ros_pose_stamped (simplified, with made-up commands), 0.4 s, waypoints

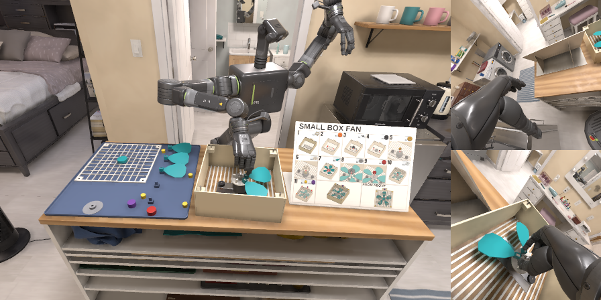R 519 -316 101, 0 0 -100, 99 -16 0, 11, tips 15 28 124, 15 65 126, 6 44 73, -10 40 65, -22 40 59. L 262 239 442, 0 0 -100, -100 0 0, 96, tips 15 12 123, 21 -106 124, 4 -106 125, -13 -107 122, -28 -104 102. Base. Camera 1128 -680 640, -76 35 -55, 40 92 3
right_pose: {position: {x: 0.5192, y: -0.3157, z: 0.1007}, orientation: {x: 0.761, y: 0.649, z: -0.002, w: 0.002}}
right_gripper: {position: 0.0114}
right_thumb: {thumb_x: 0.0148, thumb_y: 0.0281, thumb_z: 0.1242}
right_index: {index_x: 0.0155, index_y: 0.0655, index_z: 0.1257}
right_middle: {middle_x: 0.0064, middle_y: 0.0435, middle_z: 0.0729}
right_ring: {ring_x: -0.0098, ring_y: 0.0404, ring_z: 0.0655}
right_little: {little_x: -0.0218, little_y: 0.0396, little_z: 0.0587}
left_pose: {position: {x: 0.2621, y: 0.2390, z: 0.4419}, orientation: {x: 0.707, y: -0.708, z: -0.001, w: 0.000}}
left_gripper: {position: 0.0960}
left_thumb: {thumb_x: 0.0150, thumb_y: 0.0120, thumb_z: 0.1231}
left_index: {index_x: 0.0211, index_y: -0.1056, index_z: 0.1242}
left_middle: {middle_x: 0.0040, middle_y: -0.1062, middle_z: 0.1253}
left_ring: {ring_x: -0.0126, ring_y: -0.1069, ring_z: 0.1215}
left_little: {little_x: -0.0282, little_y: -0.1044, little_z: 0.1022}
base: {forward: 0.0000, left: 0.0000, turn_left: 0.000}

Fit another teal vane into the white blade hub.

right_pose: {position: {x: 0.4715, y: -0.3795, z: 0.1463}, orientation: {x: 0.779, y: 0.626, z: -0.002, w: 0.002}}
right_thumb: {thumb_x: 0.0149, thumb_y: 0.0284, thumb_z: 0.1242}
right_index: {index_x: 0.0146, index_y: 0.0659, index_z: 0.1249}
right_middle: {middle_x: 0.0063, middle_y: 0.0437, middle_z: 0.0740}
right_ring: {ring_x: -0.0098, ring_y: 0.0405, ring_z: 0.0661}
right_little: {little_x: -0.0212, little_y: 0.0391, little_z: 0.0594}
left_pose: {position: {x: 0.2617, y: 0.2390, z: 0.4420}, orientation: {x: 0.707, y: -0.708, z: -0.001, w: 0.000}}
